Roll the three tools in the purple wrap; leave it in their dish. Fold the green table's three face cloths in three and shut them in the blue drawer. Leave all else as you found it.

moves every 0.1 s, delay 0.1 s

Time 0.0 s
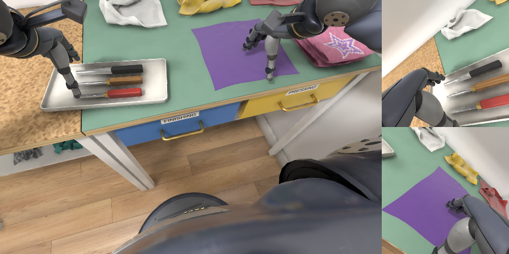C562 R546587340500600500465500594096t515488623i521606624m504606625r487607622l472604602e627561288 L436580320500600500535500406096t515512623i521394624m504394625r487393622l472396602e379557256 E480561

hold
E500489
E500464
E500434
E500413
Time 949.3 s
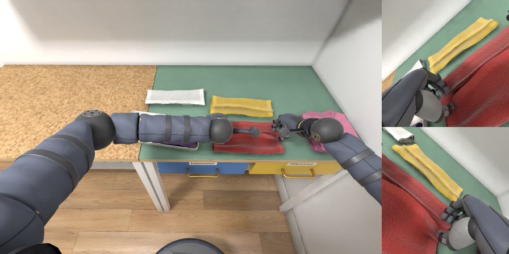C552 R586649349497599510491490599024t515530624i521569625m504568625r488565621l472566609e623603247 L529649349504599510490511401022t515469624i521432625m504431625r488437621l472435609e445590309 E505552

hold
R501498499 L500497500
R501493499 L500492500
R500489500 L500490501
R500489501t500496500m500501500r499506500l500506500 L500490501
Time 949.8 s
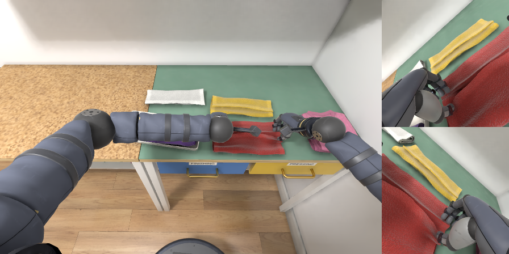C552 R586647349497599509491490599026t515528624i521569625m504568625r488564621l472566609e623602247 L529647349504599510489511401024t515471624i521432625m504431625r488437621l472435609e445590309 E505552

R500491502t500490500i500506500m500508500r500509500l500511500 L500491501499500500500t500508500i500495500m500495500r500491500l501490500e500491504
R499492503499500500500r500510500l500511500 L500492503t500511500i500492500m500493500l500489500e500491504
R499493507498500500500r500507500 L501493507499500500500r500491500l500490500e501495502
R499494510 L501494509498500500500i500497500r500494500l500495500
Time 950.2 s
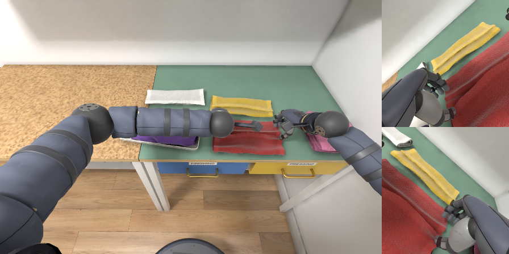C552 R586643351497600508491491599042t515518624i521575625m504576625r488574621l473578609e623601249 L529643351503600509490509401041t515481624i521425625m504425625r488428621l472424609e445586310 E505552

R499495512499500500500 L502495511498500500500
R499496513499500500500 L502496512
R500498509499500500500 L501497509499500500500r500499500
hold
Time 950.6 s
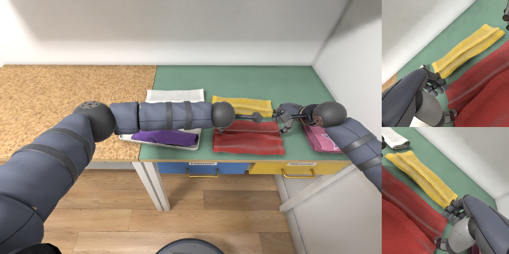C552 R585641355497600507491493599043t515518624i521575625m504576625r488576621l473578609e621601253 L530641355503600507490507401043t515482624i521424625m504424625r488424621l473422610e446585311 E505552

hold
hold
R501501504499500499500t500506500i500496500m500496500r500495500l500496500 L500502506t500495500i500504500m500505500r500505500l500503500
R502503509 L501504512499500501500
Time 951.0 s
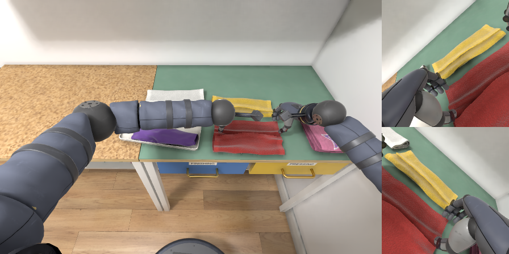C552 R586641356497600506491494599041t515519624i521574625m504575625r488575621l473577609e621601255 L530641356503600506490507401041t515481624i521425625m504426625r488425621l473423610e447585311 E505552

R501504511498500500500t500506500i500496500m500496500r500495500l500496500 L502505513498501501500t500495500i500504500m500505500r500505500l500504500
R502505511498500500500t500504500i500496500m500496500r500496500l500496500 L502505511498501500500t500496500i500504500m500504500r500504500l500504500
R502505509498500499500i500496500m500496500l500496500e498496510 L501505510498500500500t501500500i500500501m499500500l500504500
R501505507t500502499i500499500m500500501e500494509 L501505508498500501500t500495499i500503500m500501500
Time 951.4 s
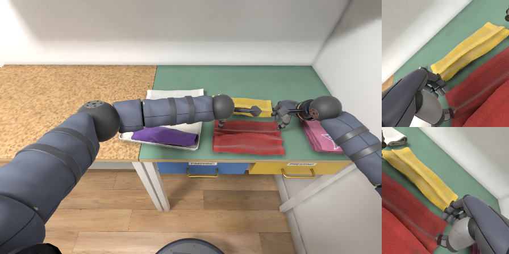C552 R586643360498600503491497600029t515525624i521569625m504570625r488569621l473571609e619600260 L531643361503600503489503401031t515476624i521430625m504431625r488431621l473428610e450585311 E505552

R501505505499500499500t501509498i500497500m500499500 L501505507t500498500m500501500
R501506504498500500500t500503500i500499500 L502505505499501500500t500495499i500504499m500502500
R500506502t501508498i500496499m500497499 L501506502499501500500t500500501i500501500m500501500
R500506501t500495501i500501500m500499500 L500506501t500495499i500503499m500502499
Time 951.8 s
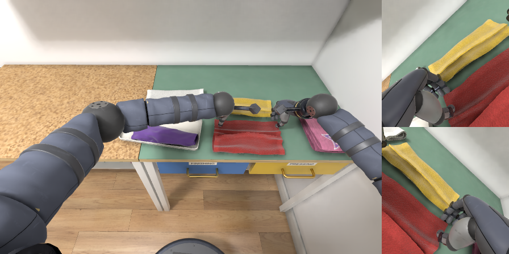C553 R587646362498600501491499600021t515531623i521566625m504568625r488568621l473570609e618600262 L531646363502600501488501401025t515472624i521433625m504432625r488432621l473429610e452585310 E505552

R500507500500500499500 L499507500t500502500i500499500m500500501
R500507499 L500508500t500502500m500499500
R500508499 L500508500
R500508500e501498500 L500508499e502500500
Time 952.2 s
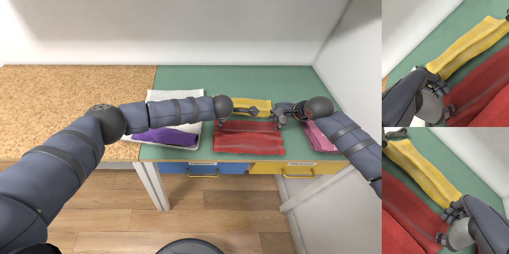C552 R587649362499600501491499600027t515526624i521568625m504568625r488568621l473570609e617600262 L531649364502600501488501401026t515473624i521432625m504432625r488432621l473429610e452587310 E505552

hold
L499503500499500501500i500499500r500503500l500503500
Lt500495499i500502500m500501500r500505500l500505500
R500503500m500500501 Lt500490498i500505499m500502500
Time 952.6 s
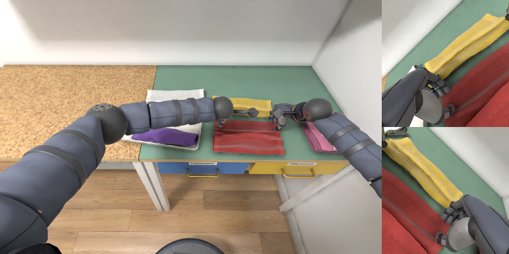C552 R587650362499600501491499600027t515526624i521568625m504568625r488568621l473570609e618600263 L531650364501600501488501401026t515473624i521432625m504432625r488433621l472431610e453587310 E505552

Rt500504500i500497500m500497500r500497500l500496500 Lt501485496i500507498m500504499
Rm500495500r500496500l500495500 L500503500t501485496i499508498m500505499l500502500
Rt500505500i500496500m500495500r500496500l500495500 Lt501489497i499506499m500504499r500502500
Rt500505500i500496500m500496500r500496500l500494500 Li500505499m500503500l500502500
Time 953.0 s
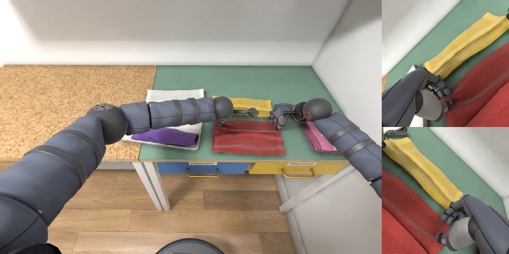C552 R587650362499600501491499600021t515529624i521565625m504564625r488564621l473566609e618600263 L531650364501600501488501401004t516457620i520440623m504437623r488437621l472435610e453587310 E505552

Ri500496500m500495500r500496500l500494500 Lt501494498i500505499m500503500r500503500l500503500
Rt500505500i500496500m500495500r500496500l500494500 Li500506499m500503500r500503500l500503500
Rt500505500i500496500m500495500r500496500l500494500 Lt501493498m500503500l500503500
Rt500505500i500496500m500495500r500496500l500494500 Li500506499m500503500r500502500
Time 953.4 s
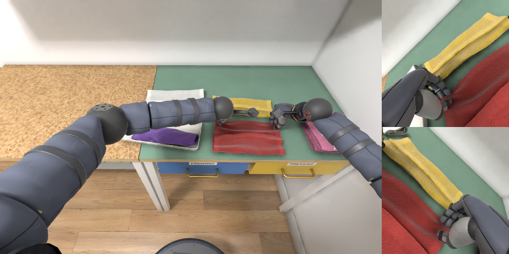C552 R587650362499600501491499600011t515533625i521560625m504558625r488559621l472558610e618600263 L531650364501600501488501401003t516457621i521440624m504439624r488440621l472438610e453587310 E505552

Rt500506500i500496500m500495500r500496500l500494500 Lt501492497i500507498m500503499r500502500l500502500
Rt500506500i500496500m500495500r500496500l500494500 Lt501491497i500508498m500504499r500502500l500502500
Rt500506500i500496500m500495500r500495500l500495500 Lr500502500
Rt500507499i500495500m500494499r500495500
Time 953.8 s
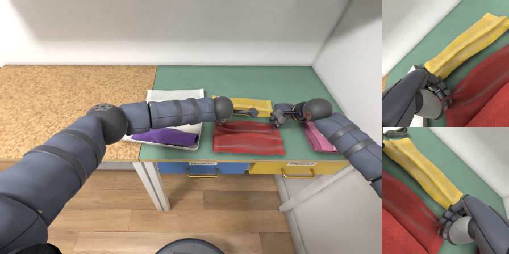C552 R587649362499600501491499600003t515537625i521556626m504554626r488554621l472550610e618600263 L531650364501600501488501401002t516457621i521441625m504440624r488443621l472441610e453587310 E505552

Rt500503499i500494500m500493499r500495500 Lt501490496i499509497m501504499r500501500l500501500
Ri500493499m500498499r500495500 L500503500r500501500
Ri500492498r500496500 Ll500501500
R501505499t501514496m501495498
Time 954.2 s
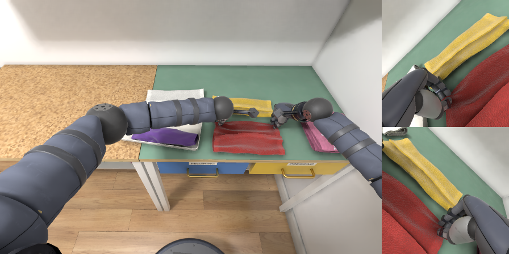C552 R587649363499600501491499600002t515535626i521552626m504552626r487548622l472549610e618600263 L531650364501600501488501401001t516457622i520441625m504441624r488444621l472442610e453587310 E505552

Rt502522493i499491496m501493497 Lm500504499
Rt502528490i499488495m501492496 Lt501489496i500509497l500501500
Rm500492496 Lr500501500
hold
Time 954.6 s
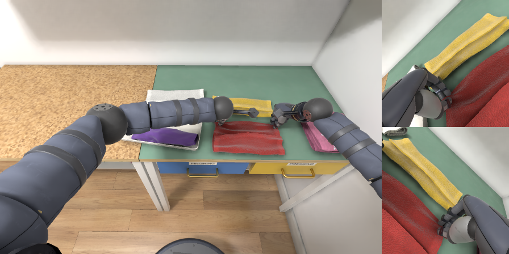C552 R587649363499600501491499600000t516537626i522553626m504552626r488547622l472549610e618600263 L531650364501600501488501401001t516457622i521441625m504441624r488444621l472443610e453587310 E505552

Li500510497
hold
Rm501492496
Lm500505499l500501500
hold
Lt501488495r500501500
Li499510497
hold
hold
Lt501487495i500510496m500505498l500501500
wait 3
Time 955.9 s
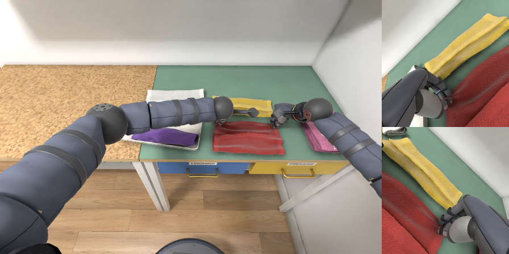C552 R587649363499600501491499600000t516538626i522553626m503552626r488547622l472549610e618600263 L531650364501600501488501401001t517457622i521441625m504442625r488446621l472445610e453587311 E505552

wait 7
R500501499500500501500 L500500500500500499500
R500497499 L499496499500499499500
R500494498501499501500 L499493499501499499500
R500491497501499501500 L499490499501499499500r500501500
R500490495501499501500 L499489498501499499500
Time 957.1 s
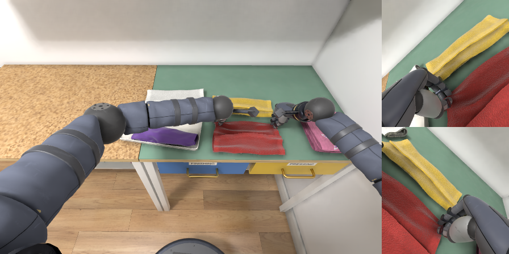C553 R587648361498600502490498599000t516539625i523553626m503551626r488547622l472549610e619599261 L531648363502600502489502401001t517457622i521441625m504442625r488446621l472445610e451586310 E505552

R500489495501499502500 L498490497501499498500
R500490494502500502500 L498490495502500498500
R499490492502500501500 L499490493502500499500
R499490490502500501500 L499490490502500499500
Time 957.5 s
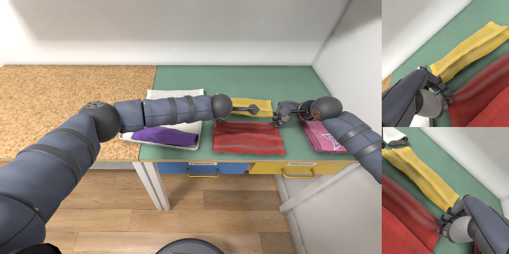C553 R587643359495600504490495599000t516539625i523553626m503550626r488547622l472549610e622597258 L531643362505600504490505401001t517457622i521441625m504442625r488447621l472445610e448585311 E505552

R499491489 L499491488502500499500
R500493488502500501500 L498493487502500499500
R499495488502499502500 L498495487502500499500
R499496487502499501500 L498496487502500499500
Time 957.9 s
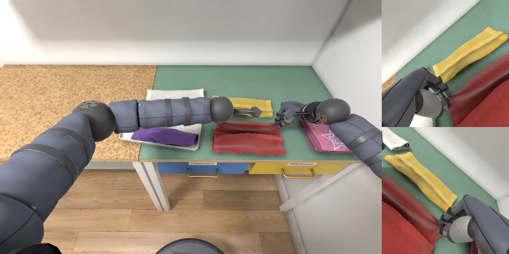C552 R587640355494600507490493599000t516539625i523553626m503550626r488547622l472549610e625596254 L530640357506600507490508401001t517457622i521441625m504442625r488447621l472445610e446585311 E505552

R499497487503500501500 L499497486502500499500e494499500
R499498487503500502500 L499498486503500499500
R500500487502500502500 L499500486503500498500
R499502487502500501500 L499502486502501498500
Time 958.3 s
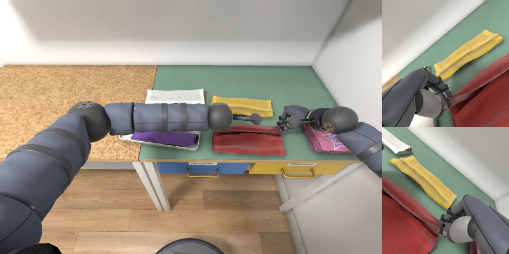C552 R586638349491599511489488599000t516539625i523553626m503550626r488547622l472549610e629594246 L530638351508599512490512401001t517457622i521441625m504442625r488447621l472445610e442586310 E505552

R499504487503500501500 L498504486502501499500
R499505487503500501500 L498505487503500499500
R499506487503500501500 L499506487503500499500
R499507488503500501500 L499507488503500499500
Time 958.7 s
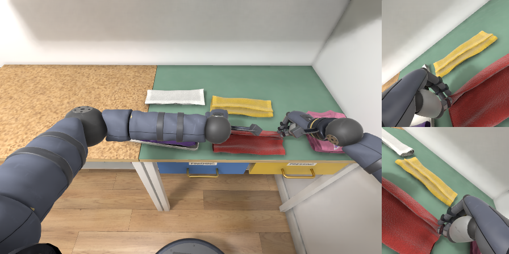C552 R586640344490598515490484598000t516539625i523553626m503550626r488547622l472549610e631593242 L529640346510598515490516402001t517457622i521441625m504442625r488447621l472445610e441588309 E505552

R499508489503500501500 L499509489503500500500i499511496
R499509490503500500500 L499510490503500500500e501505498
R500510491503500500500 L499510491503500500500
R500506494 L500506494
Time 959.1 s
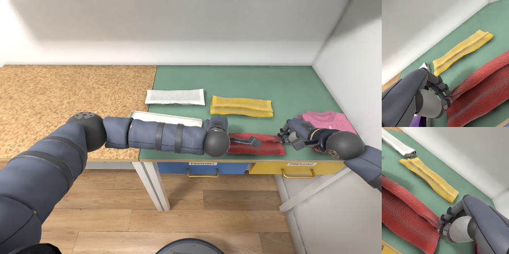C552 R585643339489597519490479597000t516539625i523554627m503550626r488547622l472549610e632592236 L529643341511597519490521403001t517457622i521440625m504442625r488447621l472445610e440591308 E505552

hold
R500501500 L500500500
hold
hold
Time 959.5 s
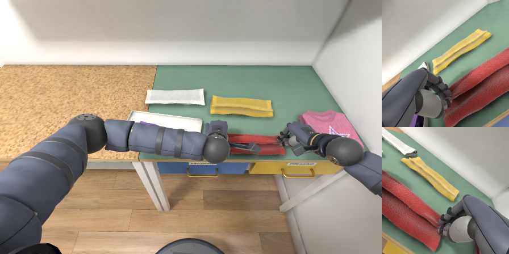C552 R586645338489597521490478597000t516539625i523553627m503550626r488547622l472549610e632592234 L529645340511597521490522403001t516457622i521440625m504442625r488447621l472445610e441592307 E505552

hold
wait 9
Rt501521491i498488495m501496497r500502500l500502500 Lt500490496i499510497m500504498r499498500l500499500
Rt500507496i498499498m501505499r499510501l498509501 Lt499501500i500502499m500498499r499492501l500493500
Rt499491499i499512500m500515501r499516501l498520501 Lt499514502i500493500m500491500r500486501l498487500
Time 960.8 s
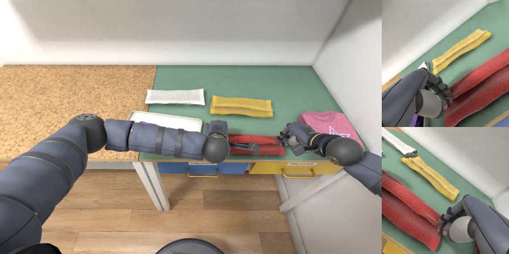C552 R585645338489597521490478597000t517539625i523554626m504551625r487548622l472550610e632593234 L529645340511597521490522403001t516457622i521440625m504442625r487446621l472444610e441592307 E505552

Rt499485500i499514500m500512500r500517500l500519499 Lt499518502i500490500m500490500r501490500l500490500
Rt499484500i499514499m500516500r501510499l501513499 Lt499516502m500492501r500491499l501492500
Rt499491500i499507499m500512500r501508499l502505499 Ll501494500
Rt500497500i500502499m500506500 Lt500503500i500499500r500497500
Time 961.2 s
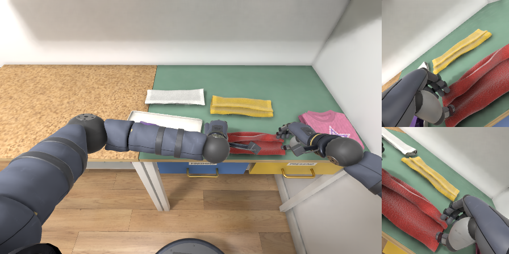C552 R585645338489597521490478597031t515524624i521570625m504570625r488567621l472571610e632593234 L529645340511597521490522403030t515475625i521431625m504431625r487431621l473430610e441592307 E505552

Rm500499500r500503500
Rt500501500i500499500
hold
hold
hold
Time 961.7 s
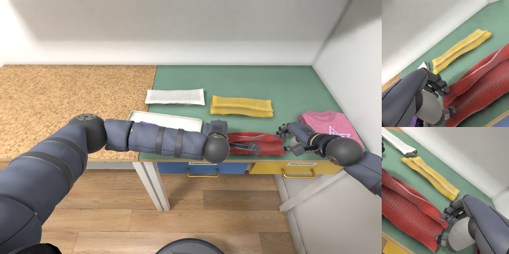C552 R585645338489597521490478597030t515524624i521569625m504569625r488570621l473572609e632593234 L529645340511597521490522403030t515476624i521431625m504431626r488430621l472428610e441592307 E505552

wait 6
R500498505496499500500 L500498504496500500500
R499496509491499500500 L501496508491501500500
R499496510489499500500 L502496510489501500500
R499498508489499500500 L502498508489501500500
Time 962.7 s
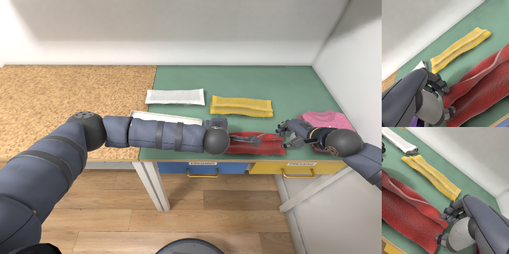C552 R585644340489599510489488599030t515525624i521569625m504569625r488570621l473572609e631592240 L529644342511599510489512401030t515476624i521431625m504431626r488430621l472428610e440590308 E505552

R499500505487499499500 L503500505488501501500
R498502503487499499500 L503501503487501501500e506492504
R498501502492500499500 L502501502491500501500
R499500501497500499500
